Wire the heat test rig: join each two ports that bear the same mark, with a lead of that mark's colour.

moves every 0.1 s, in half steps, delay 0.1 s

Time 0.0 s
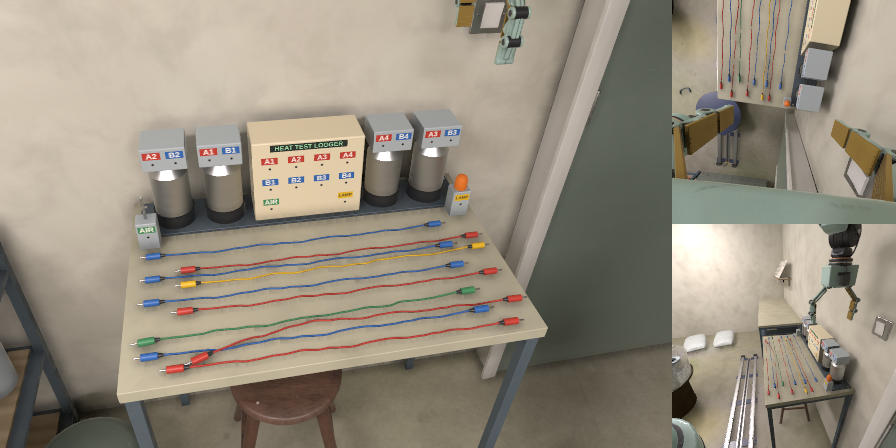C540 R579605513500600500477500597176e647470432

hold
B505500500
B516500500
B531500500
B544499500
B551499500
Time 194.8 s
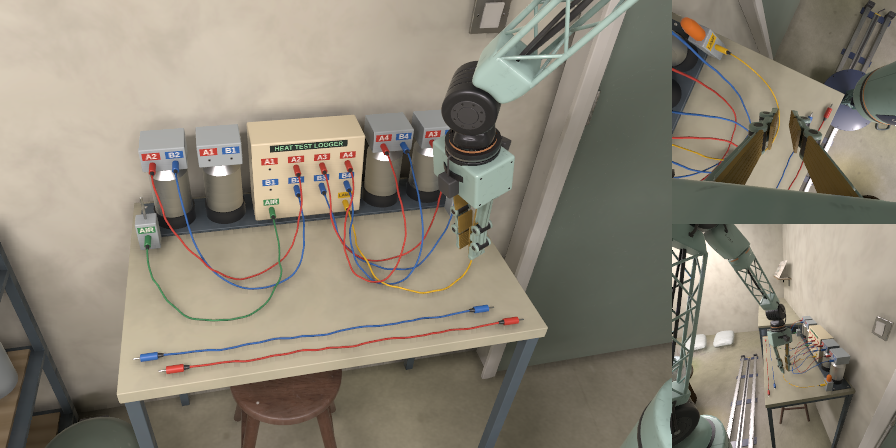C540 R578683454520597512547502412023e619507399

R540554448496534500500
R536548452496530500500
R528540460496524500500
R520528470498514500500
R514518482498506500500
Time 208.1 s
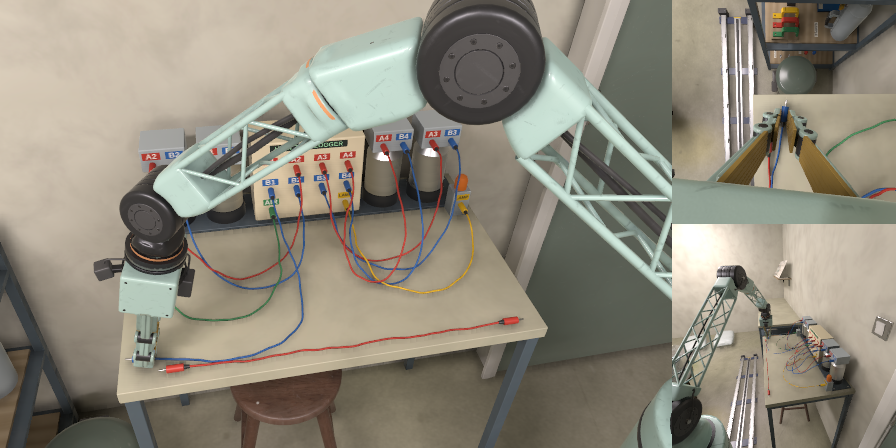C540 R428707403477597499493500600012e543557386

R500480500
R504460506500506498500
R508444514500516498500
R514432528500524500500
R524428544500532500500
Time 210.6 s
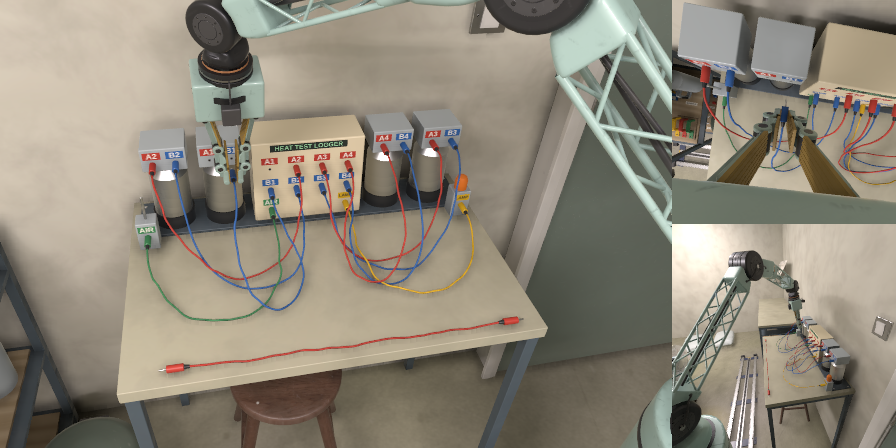C540 R459662484495598520598500522012e563546415

R494500520
R498500508
hold
hold
hold
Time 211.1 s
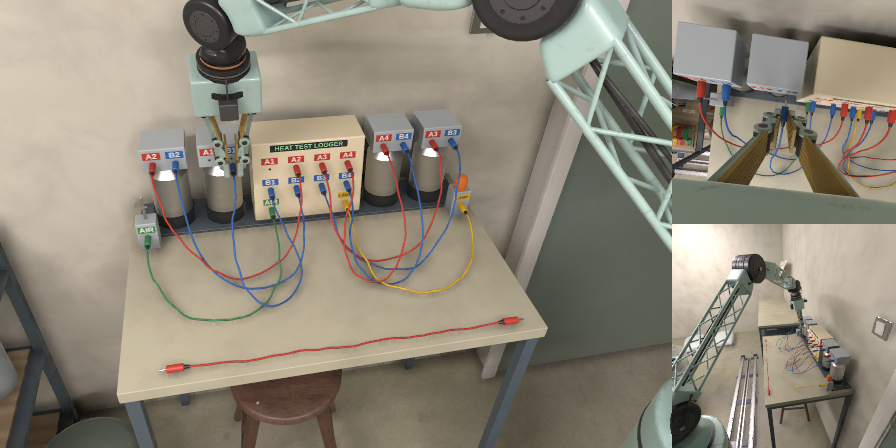C540 R458662487496597522598500522012e563547416

hold
R498500506
R496498514498500502500
R496500518
R498500518
R496502520
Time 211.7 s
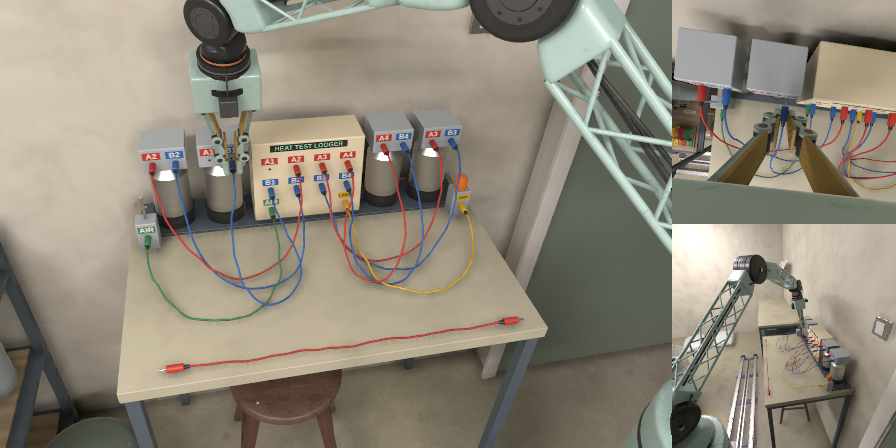C540 R457662489495598521598500522012e562548418

R494500522502500500500
R494500526
R494500526
hold
hold
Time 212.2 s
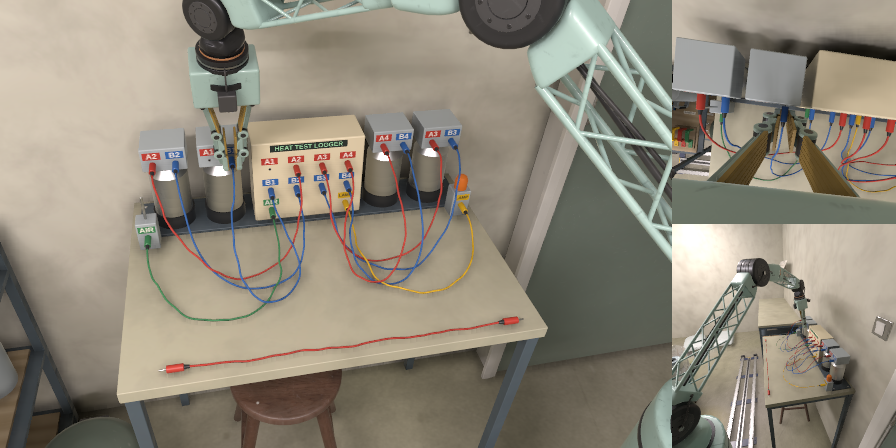C540 R457662493496598521598500521012e561552421

R498500506
R500500500
R500500500
hold
hold
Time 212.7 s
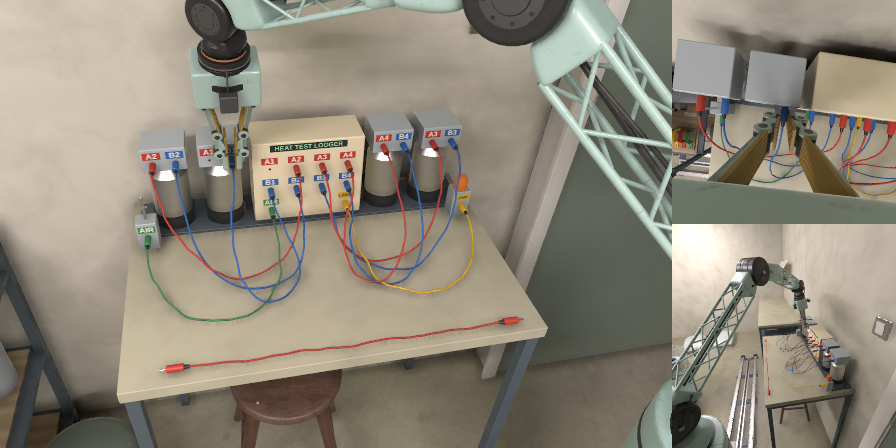C540 R457662493495598522598501522012e561550420

R500500500
R500500500502502500511
hold
R502500500500500500500
hold
